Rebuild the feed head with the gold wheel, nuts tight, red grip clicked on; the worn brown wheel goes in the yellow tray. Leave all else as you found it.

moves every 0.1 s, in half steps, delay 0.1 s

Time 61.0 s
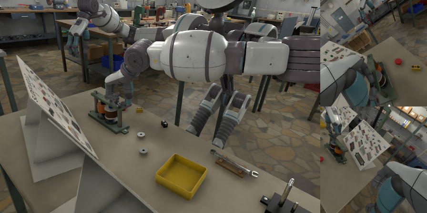C528 R400576535498600501463500407051t521522653i530593655m506594654e454572650 L467600435499600499575500434005t525460633i527424635m509446593e590536384

L497504503502590498500e424552517
L495498503502600498500
L497500505501606496500e392528541
L499504506499610496500
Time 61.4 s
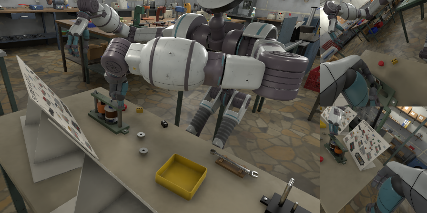C528 R400576535498600501463500407051t521522653i530593655m506594654e454573650 L466600435499600500516500401005t525460633i527424635m509446593e572546389

L497498505497610497500e390500556
L499500504497610497500e396492558
L499498506497610497500e411468559
L501498504497578495500e435454548
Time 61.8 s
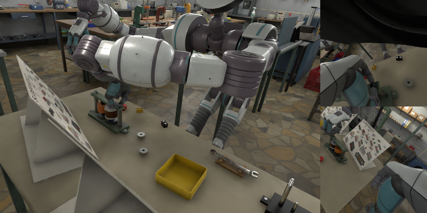C528 R400576535499600501463500407051t521522653i530593655m506594654e454573650 L466600436498600501440500420005t525460633i527424635m509446593e553545400

L500496502497534495500
L502500500497508497500
hold
hold
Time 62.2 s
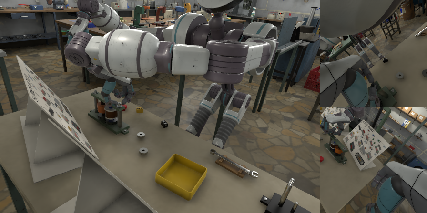C528 R400576536499600501463500407051t521522653i530593655m506594654e454573650 L467600436500600501422501438005t525460633i527424635m509446593e549541403

hold
Lt500497500i500503500
L500500500t499495500i500505500
Li500505500
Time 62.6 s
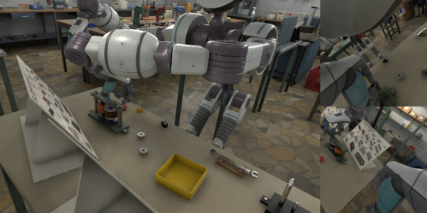C528 R400576535499600501463500407051t521522653i530593655m506594654e454573650 L467600436501600500422500438004t525460633i527424635m509446593e549541403

Lt500501500i501505500
Lt501500499i501502499
Lt501497498i501503498m500500497
Lt501493497i501505497m500501496
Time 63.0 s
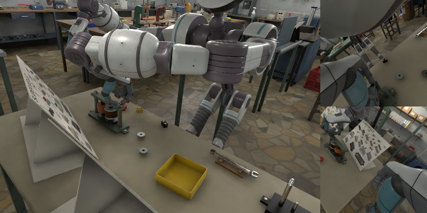C528 R400576535498600501463500407051t521522653i530593655m506594654e454573650 L467600436501600500422500438001t524458634i527428636m509446593e549541403

hold
Lt501494498i501506497m500500496
Lm500500496
L500502498500486502500m500500496
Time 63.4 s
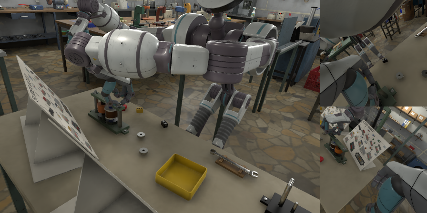C528 R400576535499600501463500407051t521522653i530593655m506594654e454573650 L467600436501600500422500438000t524456633i528429635m509446587e549541403

L500502498500446502500m500500496e537502473
L499502496500408500500
L499500494500392502500m500500496e586504446
L501500494502388502500e602494444
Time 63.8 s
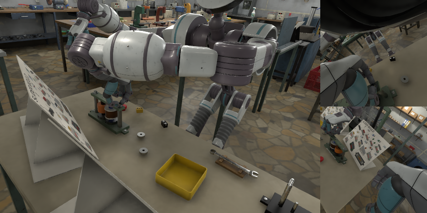C528 R400576535499600500463500407051t521522653i530593655m506594654e454574650 L466600436501600499458499409000t524456633i528429635m509446583e560542396

L501500496503388503500e611482448
L501500496503390503500m500498498
L503500495503394505500e605464464
L503500497503400505500
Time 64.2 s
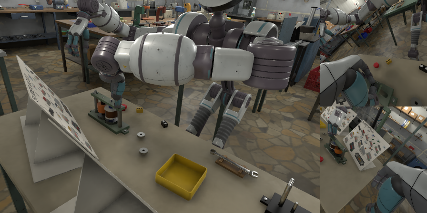C528 R400576535498600500463500407051t521522653i530593655m506594654e454573650 L466600435502600498536498407000t524456633i528429635m509445579e581535387

L504500499501412506500e572428492
L504500499503422503500
L504500501503430503500
L504500501501438504500e518400527
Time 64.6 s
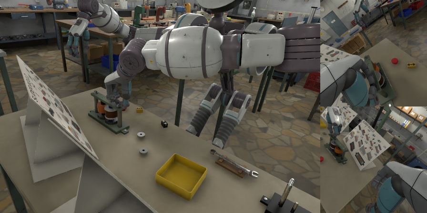C528 R400576535499600501463500407051t521522653i530593655m506594654e454573650 L466600435502600500584499446000t524456633i528429635m509444579e592519388

L504500501499444504500
L504500501498448502500
L504502501500450500500e491434533
L504502501500450500500e496480511
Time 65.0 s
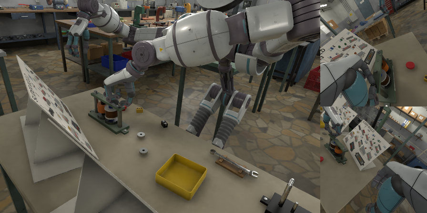C528 R400576535499600501463500407051t521522653i530593655m506594654e454573650 L467600435500600500599500484000t524456633i528428635m509444579e591501395

L504502501498446500500e499526488
L504500501498438502500e491538486
L502500502498426502500
L503500505498416500500
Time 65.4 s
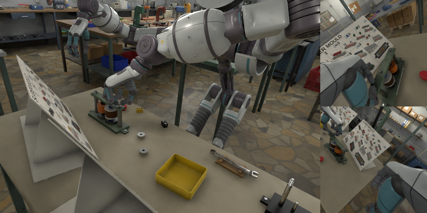C528 R400576535499600501463500407051t521522653i530593655m506594654e454573650 L467600434500600501596499526000t524456633i528428635m509444579e589505394

L503500505498408500500e426476537
L503502505498400498500e407468552
L503502503496392499500e393470563
L501502506496388499500
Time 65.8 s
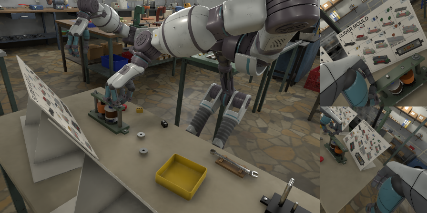C528 R400576535498600501463500407051t521522653i530593655m506594654e454573650 L468600435500600502565498576000t524455632i528428635m509444579e578501399

L499502506497388497500e395530544
L499502504497388497500
L499504504497388497500e411526549
L499504506497388497500e422514553
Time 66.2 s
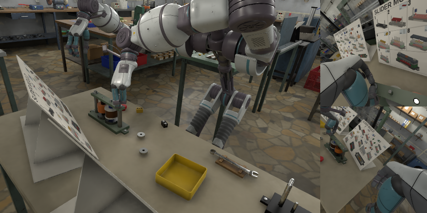C528 R400576535498600501463500407051t521522653i530593655m506594654e454573650 L468600435499600502488498599000t524456633i528429635m509444579e558505408

L497502505499396496500
L497502503499422496500e456514531
L498504502499446496500e469486536
L501504504499456496500e470436568
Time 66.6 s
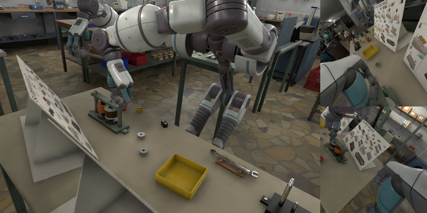C528 R400576535499600501463500407051t521522653i530593655m506594654e454573650 L468600436499600501426499567000t524456632i528429635m509444579e546508416

L498504502502460498500e469416589
L498502500500474500500e480442564
hold
L500502500
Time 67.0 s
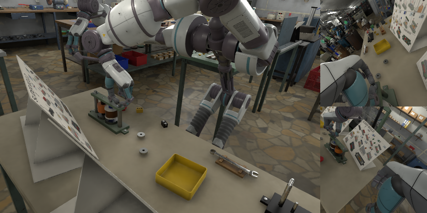C528 R400576536498600501463500407051t521522653i530593655m506594654e454573650 L468600436500600500410500544000t525456632i528429635m509444579e540495430

hold
Lt501497499i500504498
Lt500499500i500501500
Lt500501500i500499500
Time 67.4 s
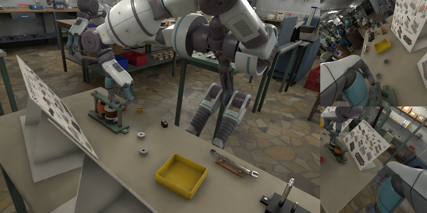C528 R400576535498600501463500407051t521522653i530593655m506594654e454573650 L468599436500600500410500544000t525456632i527428635m509444579e540495431

hold
Lt500501500i500499500
Lt500501500i500499500
Lt500504500i500497500
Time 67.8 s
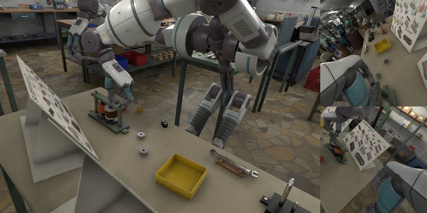C528 R400576535498600501463500407051t521522653i530593655m506594654e454573650 L468600436500600500410500544002t525457632i527427635m509444579e540495431

Lt500507501i499494500m500501505
Li499494500m500500507
Lt500502501i499497500m500500507
L500496500m500500507
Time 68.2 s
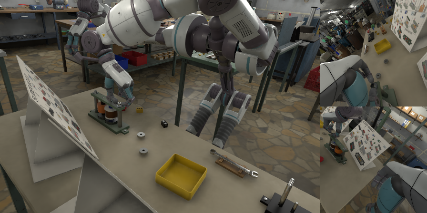C528 R400576535499600501463500407051t521522653i530593655m506594654e454573650 L468600437500600500410500544011t524464633i527421635m509445584e540495431

L498478502500502500500m500500506e506500492
L492464508500506500500m500501505e506506488
L474472522500518498500m500500503e493524489
L457488536500530498500e477546491
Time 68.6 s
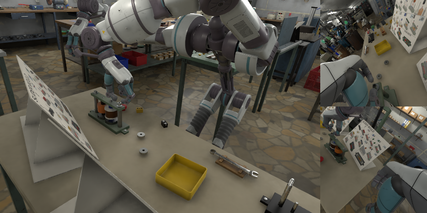C528 R400576535499600501463500407051t521522653i530593655m506594654e454573650 L466595438500600500412500547009t524463634i526421635m509446592e540497429

L449498545500536500500e471558490
L447502545500538500500e472558494
L449502545500538500500e471558498
L451502546500538500500e466560504
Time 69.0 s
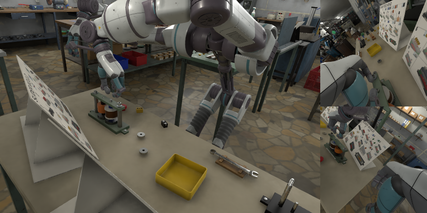C528 R400576535499600501463500407051t521522653i530593655m506594654e454573650 L457594445501600500425500566010t524463634i526421635m509445592e536506428

L449502546498538502500e468558505
L449502545498538502500e469560507
L449502545500536502500e471560509
L451504544500536500500e471542519
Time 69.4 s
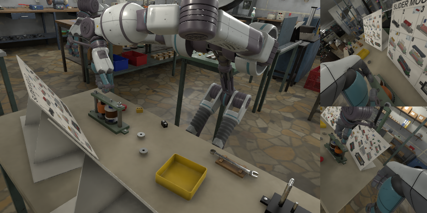C528 R400576535498600501463500407051t521522653i530593655m506594654e454573650 L445594456501600500449500586010t524463634i526421635m509445592e528521429

L457502538498532502500
L468500530498534502500
L483502516500560502500e515506476
L495500503500590502500e547506436
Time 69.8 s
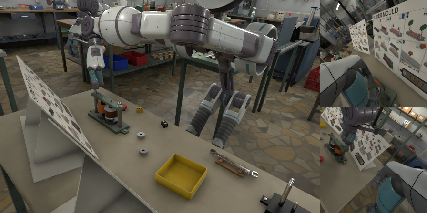C528 R400576535499600501463500407051t521522653i530593655m506594654e454573650 L437594463501600500473501596010t524463634i526421635m509445592e526523431

L502500498502606502500
L503500497502608502500e576490419
L502500500502608502500
L500500502502608502500e584510419
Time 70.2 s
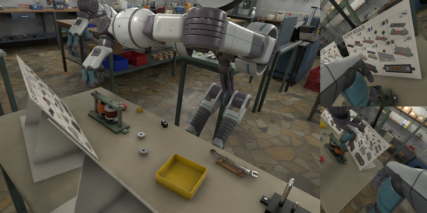C528 R400576535498600501463500407051t521522653i530593655m506594654e454573650 L437594462501600500538500593010t524463634i526421635m509445592e536523419

L502500502502606502500
L502500500502602502500e575530434
L502502498502594502500
L500500498504584501500
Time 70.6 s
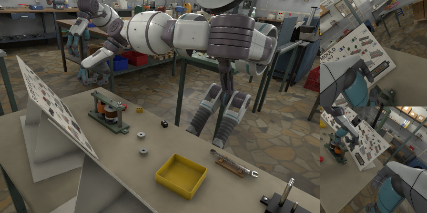C528 R400576535499600500463500407051t521522653i530593655m506594654e454573650 L437594463502600499592499540010t524463634i526421635m509445592e552526404

Re500498502 L500502498504580501500e536542467
L500502498504576501500
L500502500504572499500
L500500500504572499500
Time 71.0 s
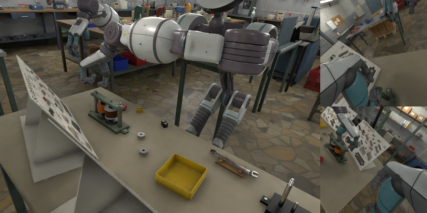C528 R400576535498600501463500407051t521522653i530593655m506594654e454573650 L437594463501600499597499475010t524463634i526421635m509445592e559536397

L500502500504572499500e484542504
L500502500502572500500
L498500500502574500500
L498504500502582498500e446554533
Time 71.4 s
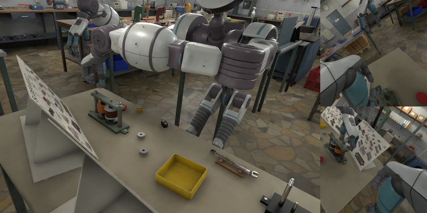C528 R400576535498600501463500407051t521522653i530593655m506594654e454573650 L437594463500600499571499430010t524463634i526421635m509445592e555547399

L498502500502588498500
L498502502502596498500
L498502502499604496500e409510578
L499502504499608496500e400488592
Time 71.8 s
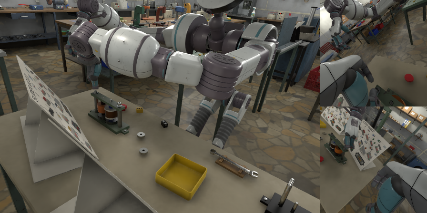C528 R400576535498600501463500407051t521522653i530593655m506594654e454573650 L437594462499600500522500402010t524463634i526421635m509445592e544554406

L499500504499608496500e409460597
L499500504497606497500e414440602
L500498502495602497500e428444596
L501498504497592497500e440442589
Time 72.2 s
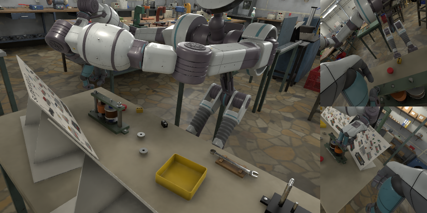C528 R400576535498600501463500407051t521522653i530593655m506594654e454573650 L437594463499600501439500421010t524463634i526421635m509445592e523545429

L499502504497582497500e457422582
Re500496500 L498496500496572499500e470404575
L502514500496548499500
L502526500498520500500
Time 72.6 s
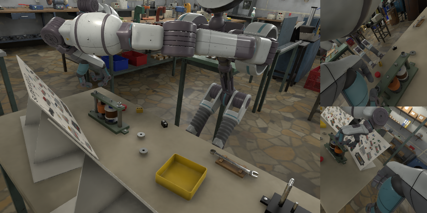C528 R400576535499600501463500407051t521522653i530593655m506594654e454573650 L437594463500600501408500462010t524463634i526421635m509445592e517533441

L500532498
Re500500500 L499524496e497524497
L500514500e497518497
Le498508498
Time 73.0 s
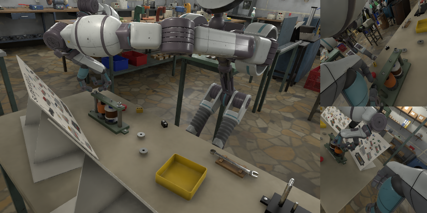C528 R400576535499600501463500407051t521522653i530593655m506594654e454573650 L437600462500600501405500470010t524463634i526421635m509445592e516535441

hold
hold
hold
hold
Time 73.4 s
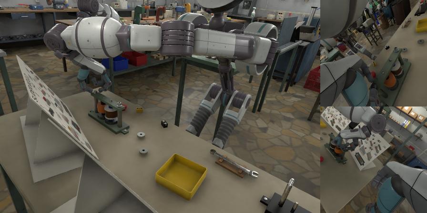C528 R400576535498600501463500407051t521522653i530593655m506594654e454572650 L437600463500600500405500470010t524463634i526421635m509445592e516535441

hold
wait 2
L500500498t500498500i500503500
Lt500495500i501505500
L500500500
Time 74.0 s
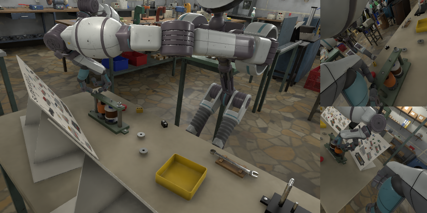C528 R400576535498600501463500407051t521522653i530593655m506594654e454572650 L437600462500600500405500470006t524461634i526423635m509445592e516535441

Li501505500
Lt500497499i500505500
Li500505500
Lt500497500i500499500
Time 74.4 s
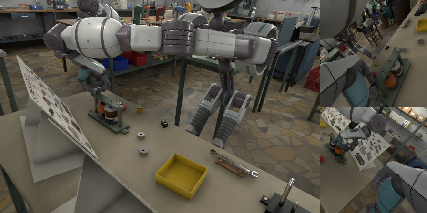C528 R400576535498600501463500407051t521522653i530593655m506594654e454572650 L437600463500600500405500470000t524457633i527428636m509445592e516535441

Lt500502500i500501499
Lt500498499i501504498m500500499
L500500500m500500498
Lm500500497
Lt500497499i500505498m500500497
Lm500500497
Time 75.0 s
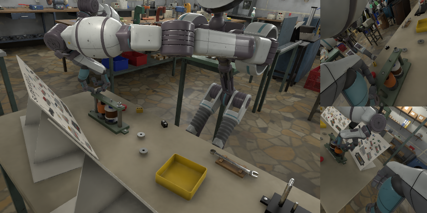C528 R400576535498600501463500407051t521522653i530593655m506594654e454572650 L437600463500600500405500470000t524456633i527428635m509445590e516535441

L498498500t501496498i501506497m500500497
Lt501495498
Li502507497m500500498
L498498500500484500500t501494497i502508496m500500498
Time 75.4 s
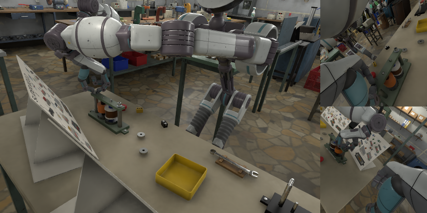C528 R400576535498600501463500407051t521522653i530593655m506594654e454572650 L437600463500600500405500470000t524456633i527428636m509445587e516535441

L498500498500446500500e515530466
L497502497500414500500t501493497i501509496m500500498e530530442
L497506495502400500500
L497506495502396502500t501492496i501510495m500500498e565524407
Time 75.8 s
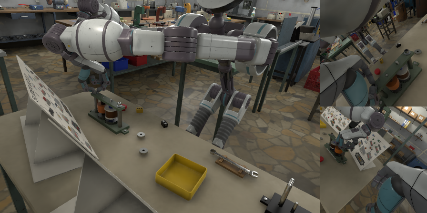C528 R400576536499600500463500407051t521522653i530593655m506594654e454573650 L437600463500600499420499440000t524456633i528429636m509445585e520539435

Re497506495 L498506492502390502500t501491496
L498506492502388502500i501511495
L500506492504388501500e601484403
L503506493503392503500t502490496i503512494m500500498e602466415
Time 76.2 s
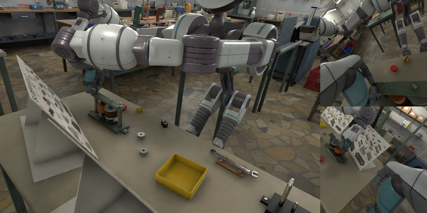C528 R400576535498600500463500407051t521522653i530593655m506594654e454574650 L436600462501600498497498400000t524456633i527429636m509445583e540539411

Re500496502 L503504493503398503500e590448436
L503504495503406503500t502489495i503513493e573428461
L505504497503414503500
L506506499503422503500t501488494i501514492m500499498e541392507
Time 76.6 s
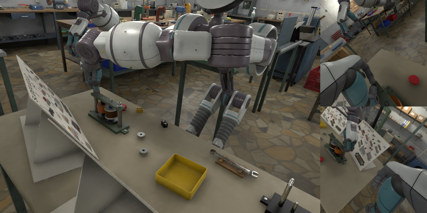C528 R400576535499600501463500407051t521522653i530593655m506594654e454573650 L436600461501600499564498423000t525456633i529429636m509445581e554523403

L506506501502430502500e521368538
L507506503500436502500
L507506503500440502500
L507508503500444500500e473348635
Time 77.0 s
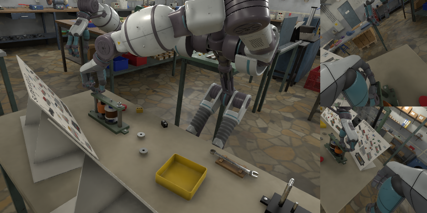C528 R400576535499600501463500407051t521522653i530593655m506594654e454573650 L436600461501600500591500459000t525456633i530429636m509444579e557502411

L507508503498452500500e464368650
L505508503498462500500
L507508503498466498500e469428624
L506508501498466498500e477456587
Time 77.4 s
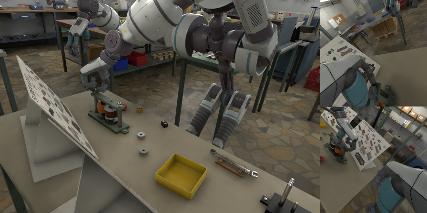C528 R400576535499600501463500407051t521522653i530593655m506594654e454573650 L437600461500600501600500493000t524456633i530429636m509444579e551477436

L506508501498462498500e485478551
L504508501500456500500e488492529
L504506501498452500500e489502513
L505506503498444498500t504488494i500515491m500500499e486516493
